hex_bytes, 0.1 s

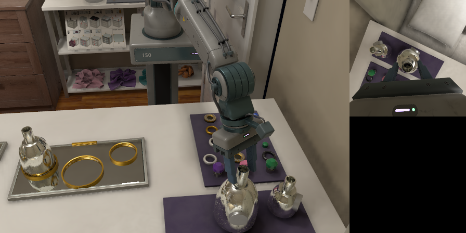R 158 587 514, 17 96 -24, -81 0 -58, 52. Base. Camera 769, 0 63 77, 100 0 0

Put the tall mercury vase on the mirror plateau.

800800800800800800E32800800800
